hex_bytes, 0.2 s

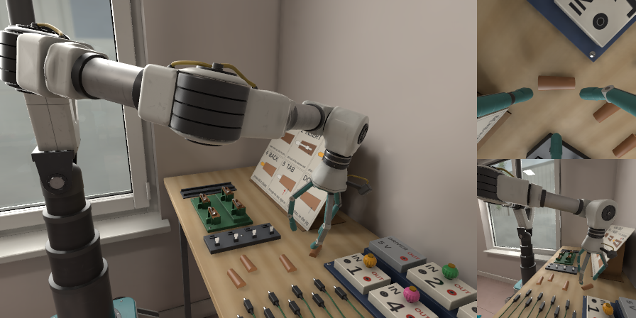R 185 445 703, -19 98 9, -84 -11 -54, 68, tips 0 -41 200, 35 20 200, -36 20 200. Base. Camera 492, 0 33 95, 100 0 0

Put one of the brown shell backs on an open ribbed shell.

8008008008008008009C8800800800800800800800800800800800800
